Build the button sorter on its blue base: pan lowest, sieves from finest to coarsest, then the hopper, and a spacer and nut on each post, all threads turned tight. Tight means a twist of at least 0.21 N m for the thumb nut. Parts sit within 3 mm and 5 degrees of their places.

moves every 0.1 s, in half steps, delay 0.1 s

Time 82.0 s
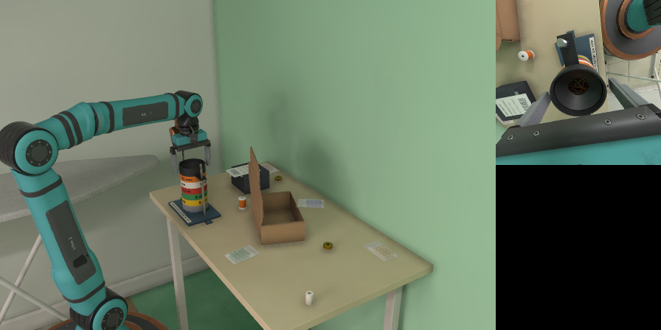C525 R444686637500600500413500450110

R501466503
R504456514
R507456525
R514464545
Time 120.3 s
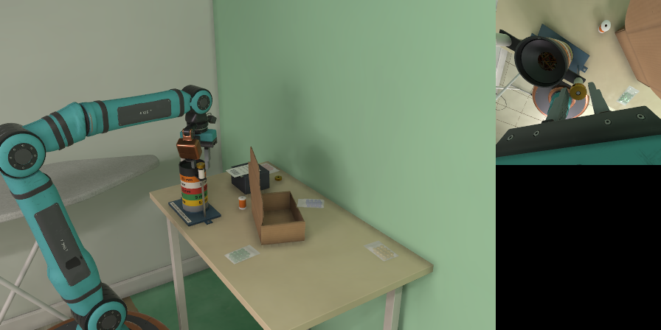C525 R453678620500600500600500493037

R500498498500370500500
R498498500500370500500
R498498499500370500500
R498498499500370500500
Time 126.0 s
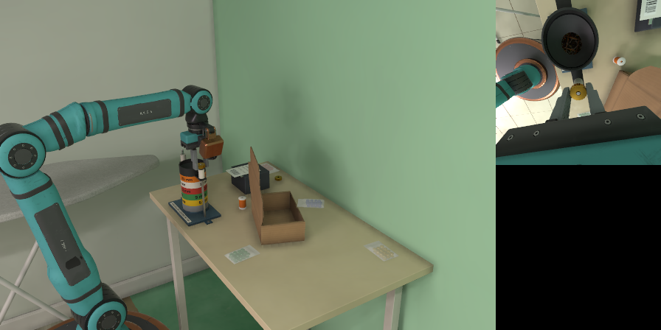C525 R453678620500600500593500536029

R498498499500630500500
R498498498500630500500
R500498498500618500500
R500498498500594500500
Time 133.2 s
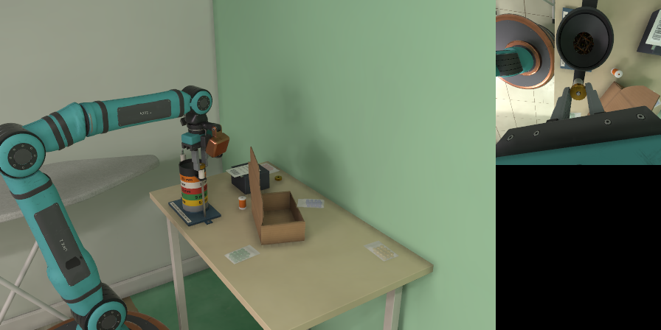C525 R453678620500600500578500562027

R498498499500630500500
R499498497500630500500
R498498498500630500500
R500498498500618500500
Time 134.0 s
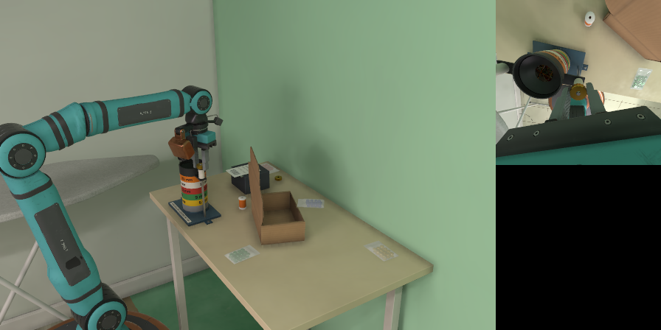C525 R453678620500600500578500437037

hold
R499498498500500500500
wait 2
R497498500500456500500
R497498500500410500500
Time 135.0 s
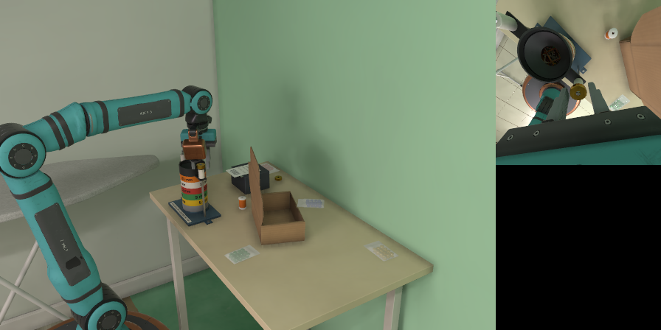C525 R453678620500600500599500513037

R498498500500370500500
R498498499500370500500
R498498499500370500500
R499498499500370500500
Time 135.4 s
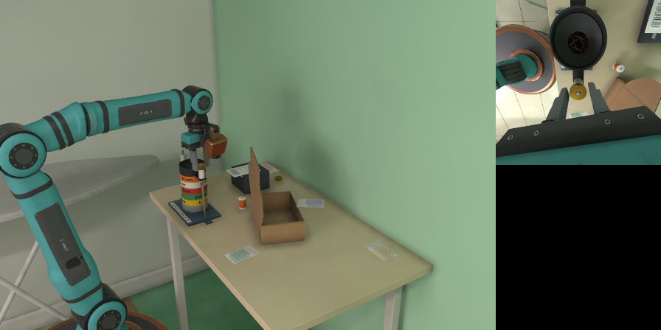C525 R453678620500600500559500581037

R499498498502370499500
R499498498502370499500
R498498499500370500500
R498498498500370500500
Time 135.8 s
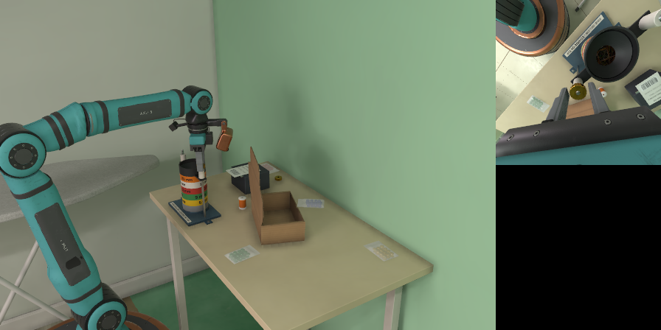C525 R453678620500600500482500598037

R498498500500370500500
R499498497502370501500
R498498499500370500500
R499498499500370500500
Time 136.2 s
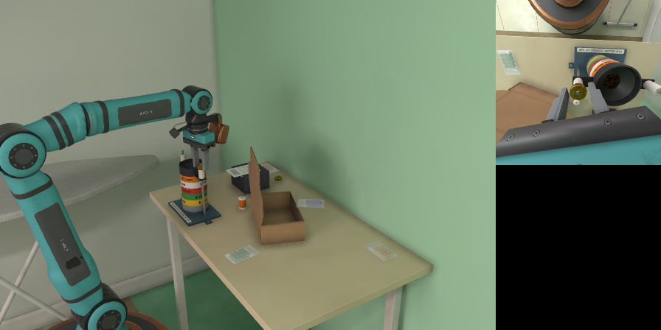C525 R453678620500600500417500555037

R499498498500370500500
R499498498500372500500
R498498498500372500500
R498498500500370500500
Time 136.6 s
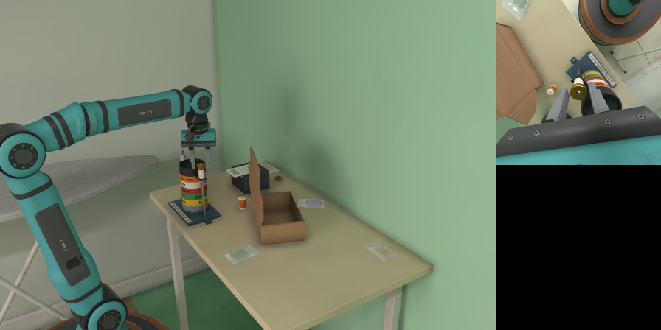C525 R453678620500600500402500479037

R498498500500370502500
R500498500499370502500
R498498499500370500500
R499498499500370500500
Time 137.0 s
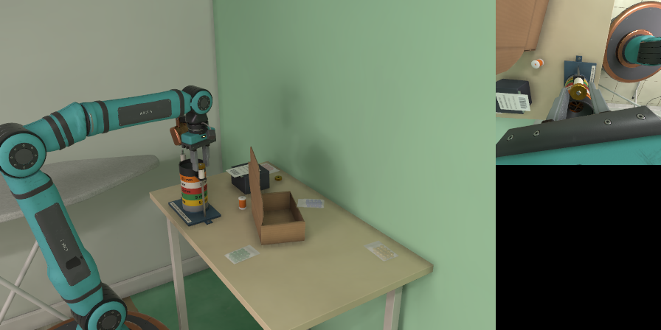C525 R453678620500600500448500415037

R498498497500370500500
R499498498500370500500
R500498500500382500500
R498498500500408500500
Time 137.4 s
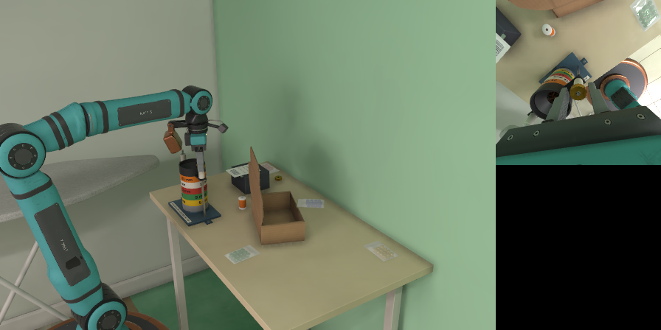C525 R453678620500600500524500403037

R498498500500440500481
R498498499500470500500
hold
hold
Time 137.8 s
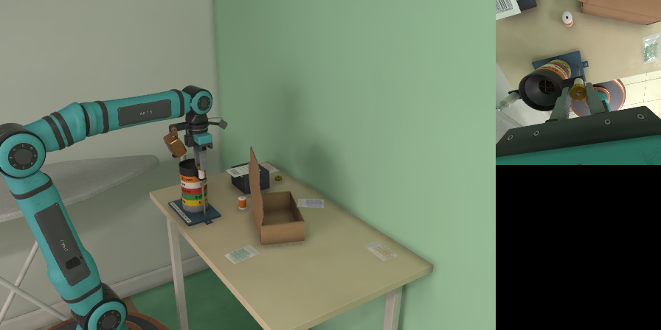C525 R453678620500600500550500413029

hold
R498498499500500500500
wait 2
R498498499500544500500
R498498499500590500500
R498498499500624500500
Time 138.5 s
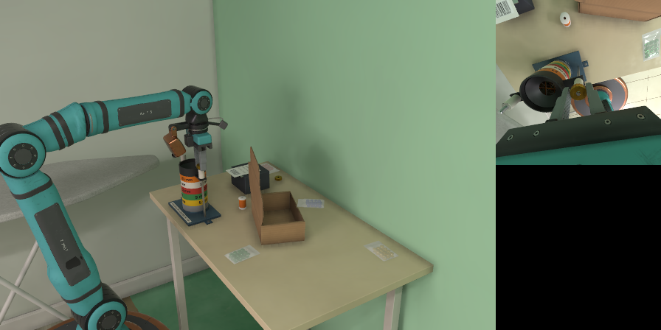C525 R453678620500600500528500404029

R498498499500628500500
R498498498500630500500
R498498498500630500500
R497498499500630500500
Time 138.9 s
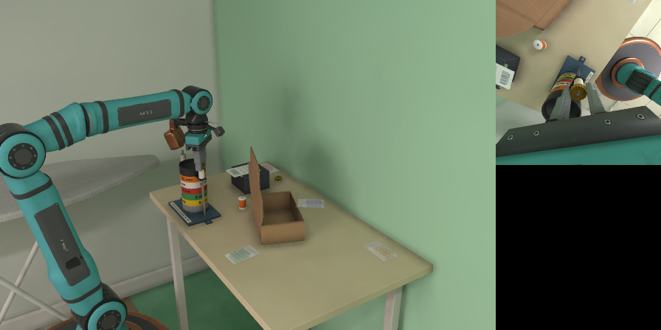C525 R453678620500600500451500413029

R497498499500630500500
R499498498500630500500
R498498499500630500500
R498498499500630500500
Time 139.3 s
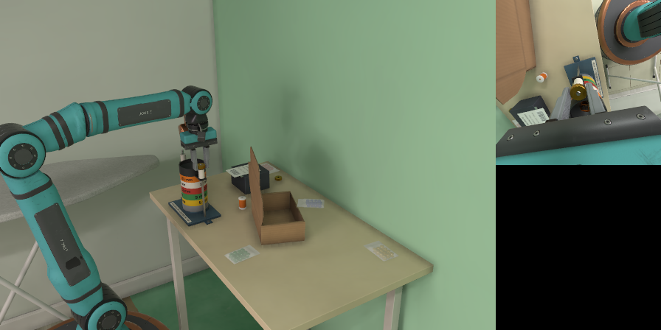C525 R453678620500600500403500475029

R498498500500630500500
R498498500500630500500
R500498500500630500500
R500498500500630500500
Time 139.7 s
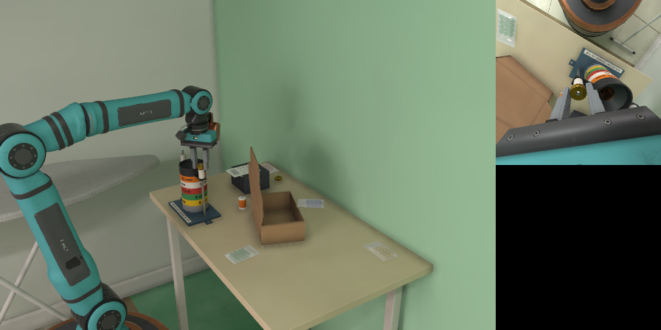C525 R453678620500600500415500553029

R500498500500630500500
R500498500501630499500
R500498500501630498500
R500498500501630498500
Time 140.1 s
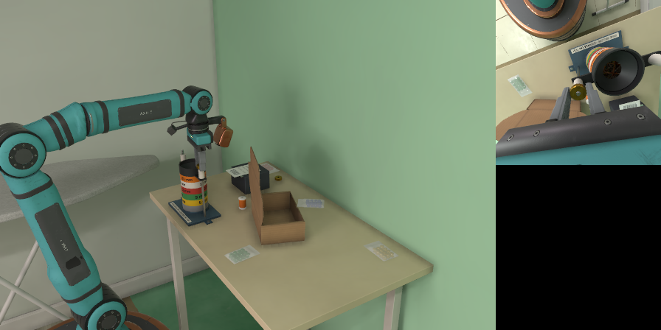C525 R453678620500600500479500598029

R500498500500630500500
R500498498500630500500
R500498498500630500500
R499498498499630498500
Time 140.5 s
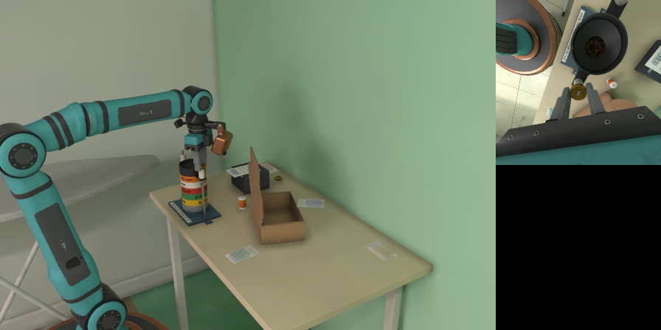C525 R453678620499600500556500583029

R499498498499630498500
R500498497499630499500
R499498497500630500500
R499498497500630500500
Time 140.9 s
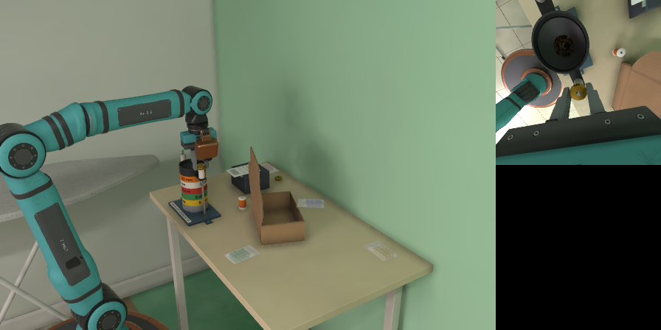C525 R453678620500600500596500526029

R498498498500630500500
R500498498500618500500
R500498498500592500500
R499498498500560500516
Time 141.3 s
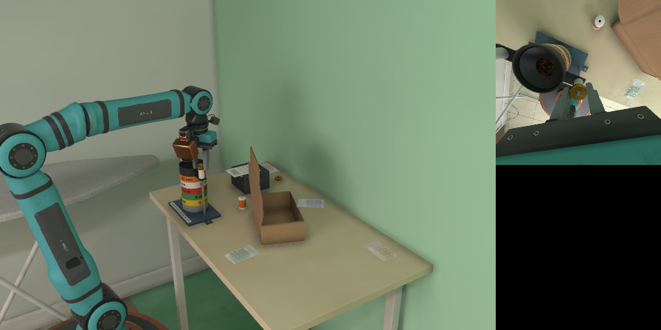C525 R453678620500600500585500447029

R499498498500530500500
R499498498500512500500
hold
hold
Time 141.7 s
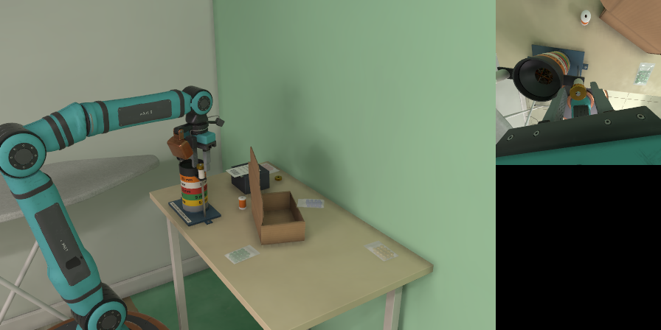C525 R453678620500600500576500435045

hold
R501480504500498500500
R508462512500494500500
R524454535500486500500
R542462561500476500500
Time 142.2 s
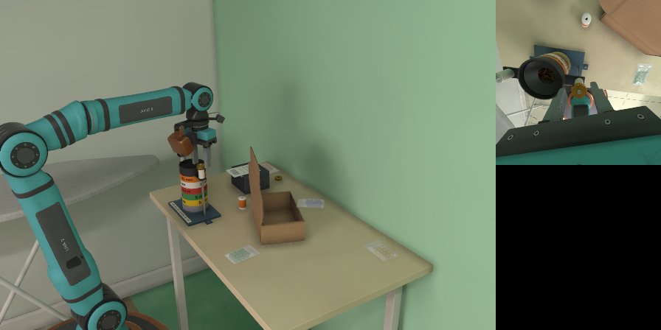C525 R455673622500600500579500438045

R566480593500464500500
R583498615502456499500
R592518629508452497500
R591532630513452495500
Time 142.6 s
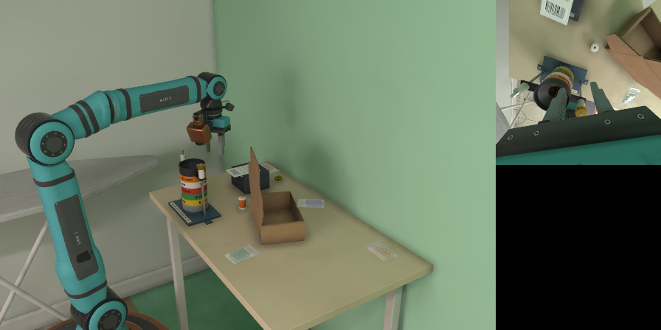C525 R468672641500600501591500459045

R593540629515450495500
R594544626517450494500
R599552620520448497500
R604558610522444498500
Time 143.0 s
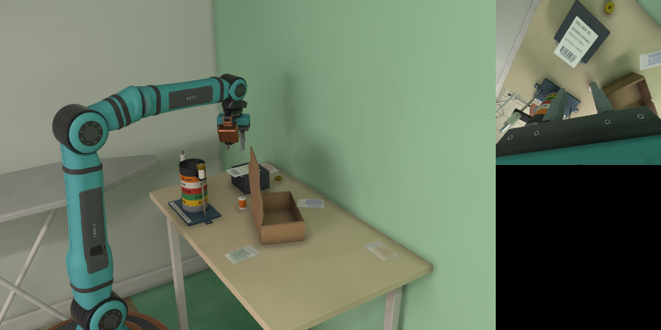C525 R485680664501599510599501489045

R610564601522442500500
R612570594522440502500
R612574587520440501500
R610580581514438502500
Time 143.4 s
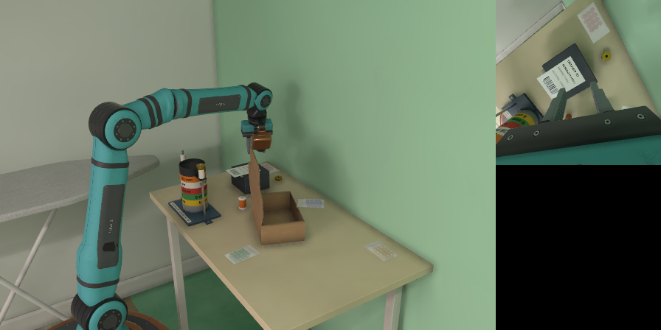C525 R505693682493597521597501526045

R597592570508442500500
R581604558504446500500
R550598538503460499500
R525578520501474498500
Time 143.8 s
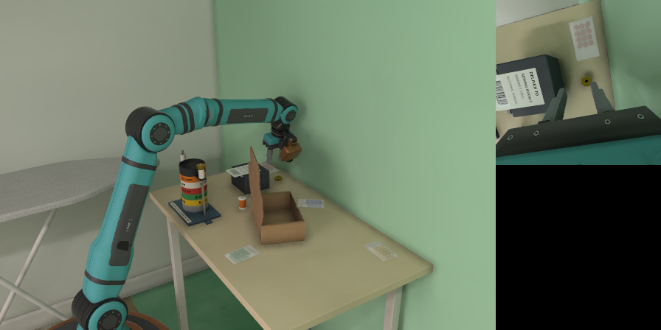C525 R521710693485597521582501557045

R508554506
R502536501
R501524498
R500514500500500503500
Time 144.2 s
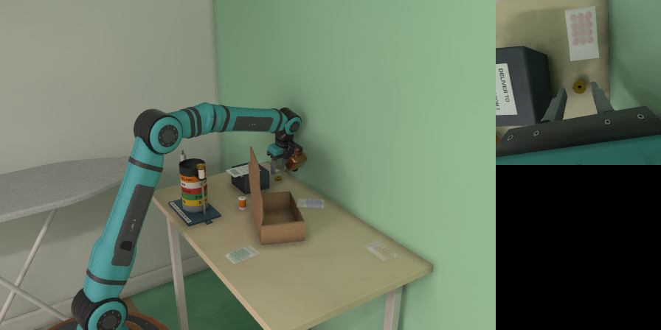C525 R522718694486597521580499560045

hold
R498502499
hold
hold
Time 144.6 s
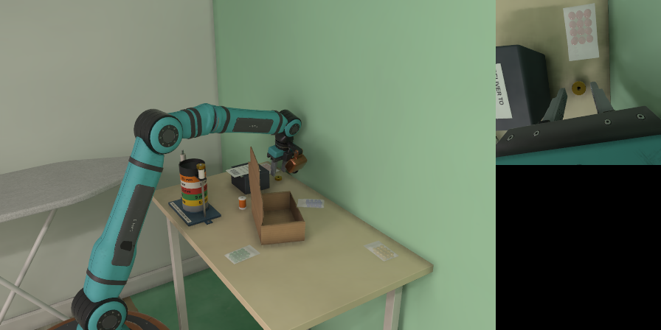C525 R522720694486597521580498560045

hold
R500508497
R500520497
R500528497
R498530499
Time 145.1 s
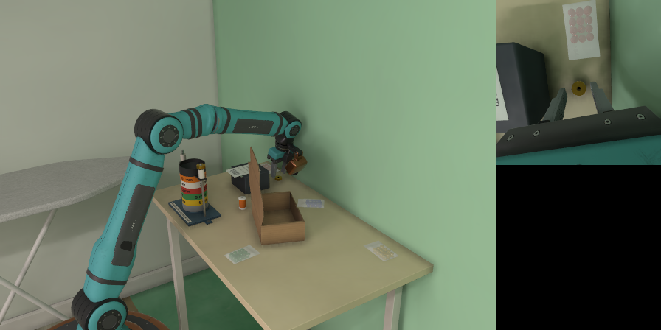C525 R522722694486597521580499560045

R498524499
R498514499
R498506499498498503475
hold
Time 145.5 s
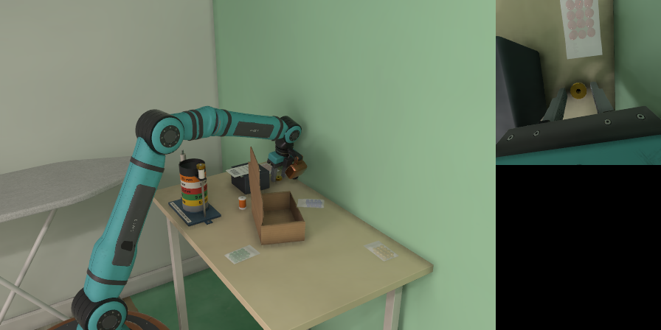C525 R522726694486597521580499560033

hold
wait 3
R498480499
R497458498499496504500
R489432492499486502500
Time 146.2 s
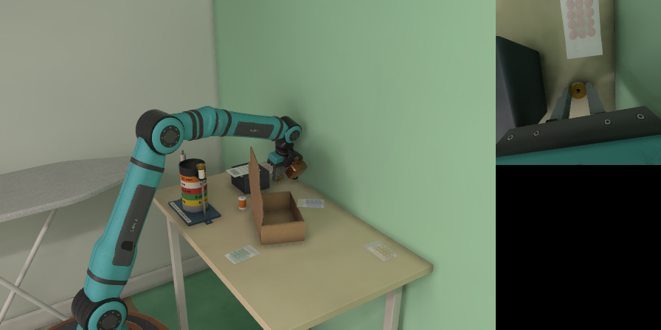C525 R522724694485597521580499560028

R479418484499474502500
R463414476500458500500
R448414468500444500500
R429414458500428500500
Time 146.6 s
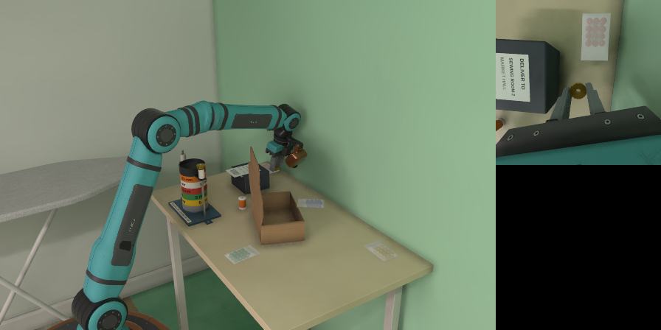C525 R516710690480597517564500577028

R409414451500416500500
R389420444498404501500
R374422441498398501500
R367426440498394501500
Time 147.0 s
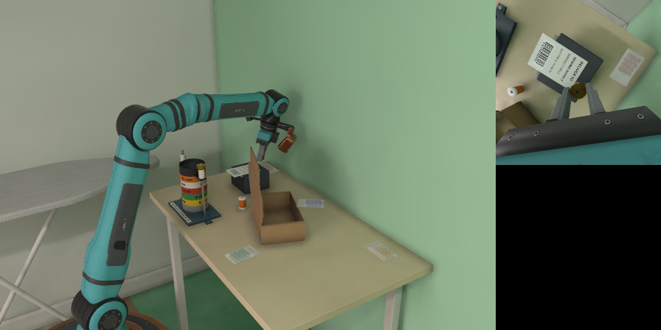C525 R498696681475597503513500599028

R365426441500392502500
R366428440500390502500
R367428440500390502500
R366428441500392500500
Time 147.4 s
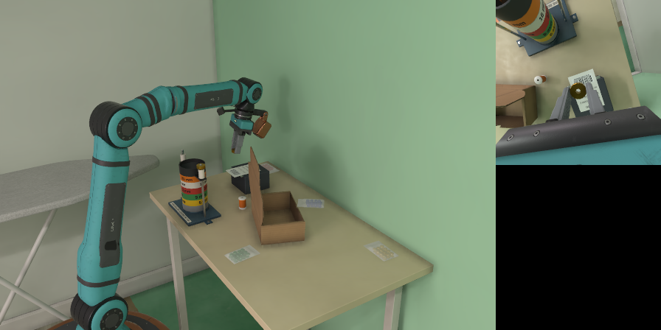C525 R475683671478597487448500586028

R369426442500392500500
R370428443500392500500
R373428444498394501500
R383434449498402501500
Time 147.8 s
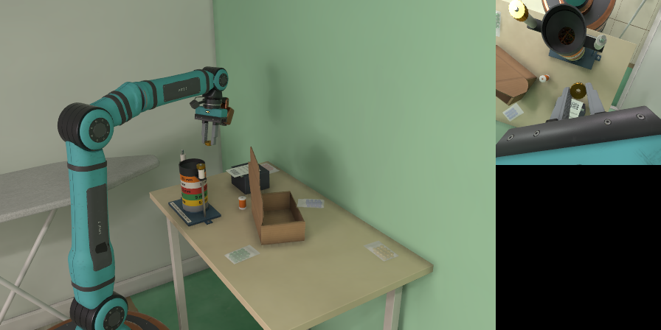C525 R451670661491597476406500535028

R396442455501414502500
R419462465500432502500
R442480474500452502500
R470500487500474500500
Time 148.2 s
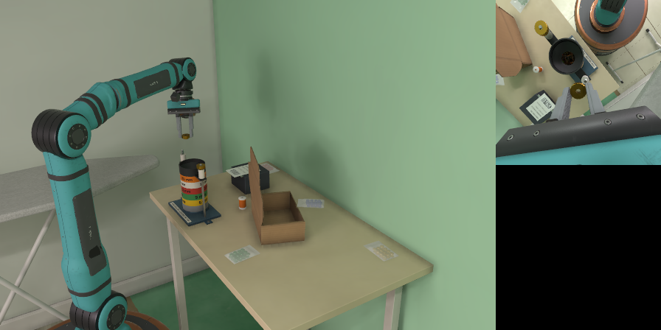C525 R436663654503597474401500489028

R487512493
R496516497
R498510498
R498504498
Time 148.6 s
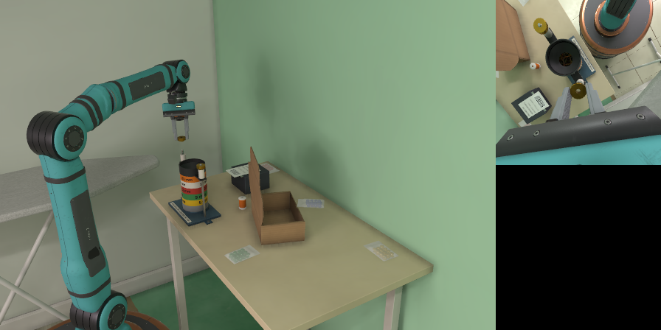C525 R434665654504597474401500485028

hold
hold
hold
R500510498
R500524498
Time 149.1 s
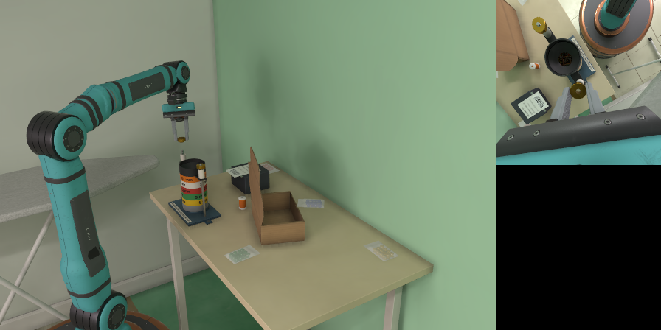C525 R434666654504597474401500485028

R500532498
R498530498
R498524498
R498520498
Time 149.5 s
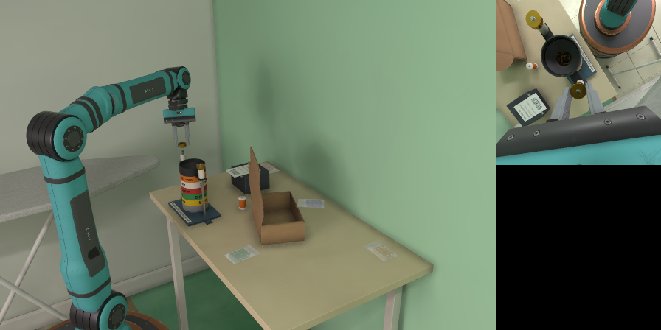C525 R434672654504597474401500485028

R498516498
R498516498
R500514498
R500512498
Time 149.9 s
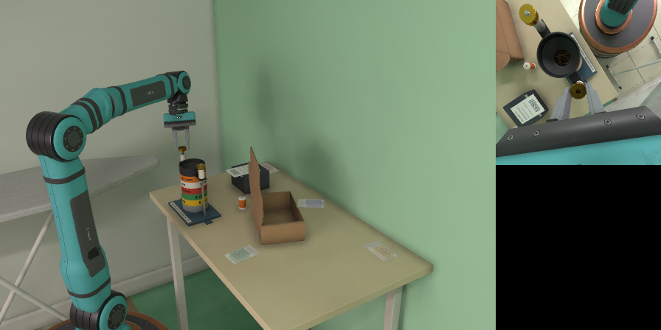C525 R434675654504597474401500485028

R500506498
hold
hold
R500500498500500500514
hold
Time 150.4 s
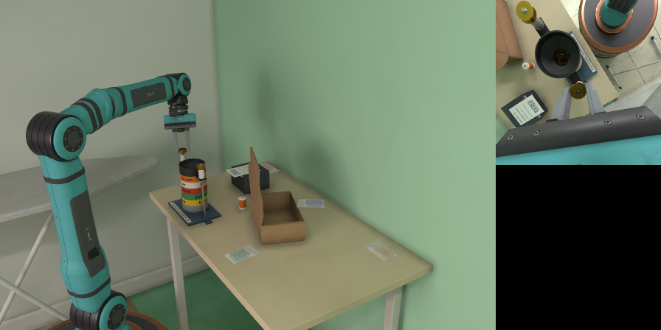C525 R434676654504597474401500485028

hold
R498498498
R498496498502486500500
R498496498504464501500
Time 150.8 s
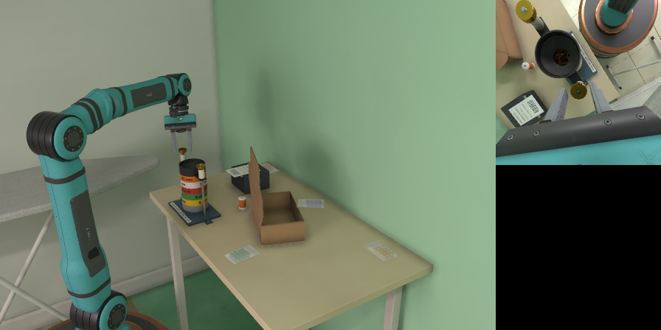C525 R434677654504597474401500485042

R499496496508438503500
R499496498509418504500
R501498498511408506500
R500498500510402507500
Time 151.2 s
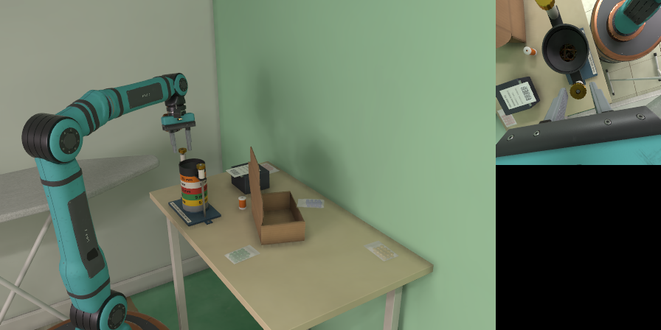C525 R434676654511598481414499448042

R501496498509402509500
R500498500506402508500
R500498500504402509500
R497498499504402512500
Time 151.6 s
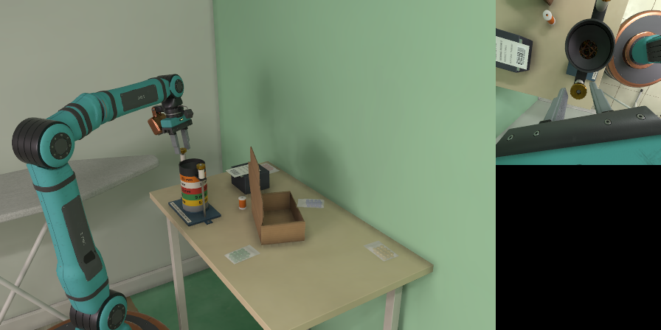C525 R434676654513599494459499409042

R499500498502402512500
R498500498500402512500
R498500498498402510500
R498500498497402510500
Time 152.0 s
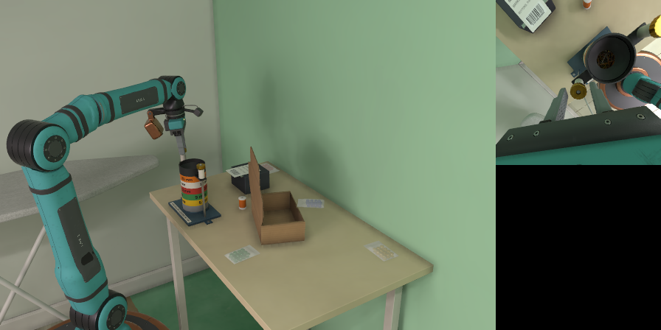C525 R434677654507600501519500402042

R499500498495406509500
R498500499494416508500
R498500499496438507476
R498500499497466503500
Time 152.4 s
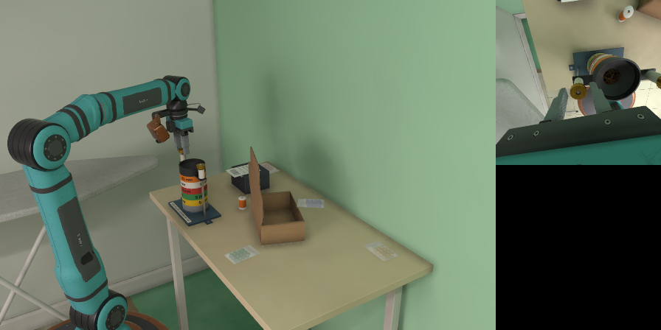C525 R434677654501600501568500427042

hold
hold
hold
hold
R499498498500546500500
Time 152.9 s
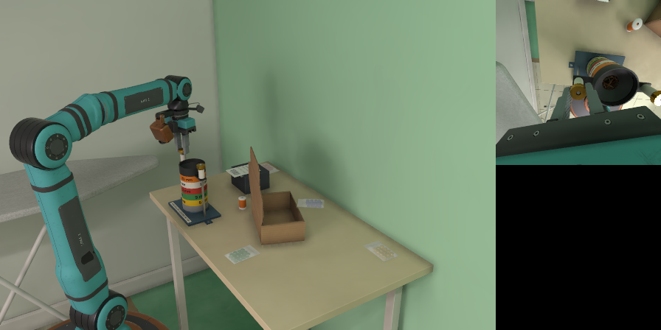C525 R434677654500600500575500434027

R499498498500590500500
R499498499500624500500
R498498499500628500500
R498498499500630500500
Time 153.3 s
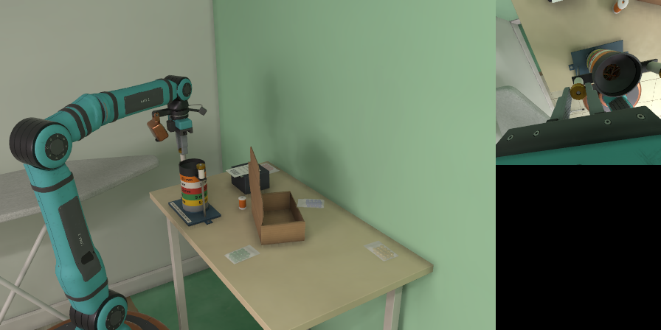C525 R434677654500600500531500405027

R498498498500630500500
R498498498500630500500
R498498498500630500500
R497498499500630500500
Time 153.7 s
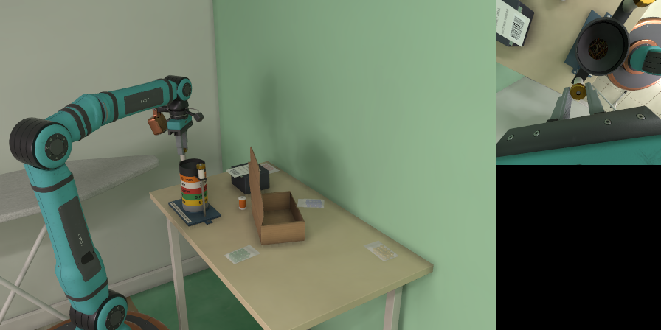C525 R434677654500600500453500412027

R497498499500630500500
R499498499500630500500
R498498499500630500500
R498498499500630500500
